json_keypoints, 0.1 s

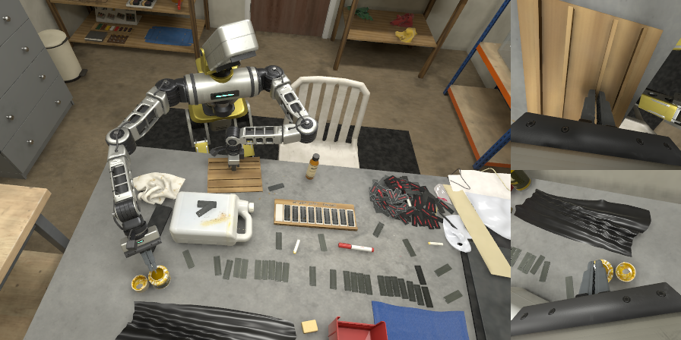R 696 -362 842, 60 14 -79, 22 -98 0, 1. L 278 -3 719, 0 0 -100, -98 19 0, 5. Base. Camera 1096 -170 1848, -56 18 -81, 25 97 4
{"right": {"points": [624.4, -378.0, 936.8, 693.8, -351.2, 842.1, 698.5, -372.1, 842.0]}, "left": {"points": [278.4, -3.2, 839.2, 266.0, -0.4, 719.2, 290.9, -5.4, 719.2]}, "base": [0.0, 0.0, 0.000]}

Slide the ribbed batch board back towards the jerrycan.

{"right": {"points": [624.4, -377.9, 936.8, 694.0, -351.8, 842.1, 698.4, -371.5, 842.0]}, "left": {"points": [295.3, 2.7, 839.2, 286.1, 6.5, 719.2, 304.8, -0.7, 719.2]}, "base": [-0.2, 0.0, 0.000]}
